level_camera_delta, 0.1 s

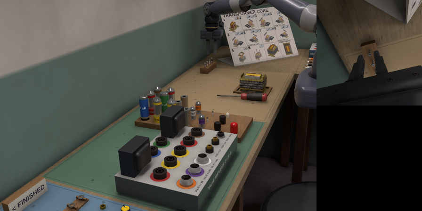R 255 447 1840, -1 100 0, 89 1 -45, 24. Base. Camera 1329, -2 37 93, 100 7 0

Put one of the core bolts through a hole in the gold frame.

R499518501 B500500500
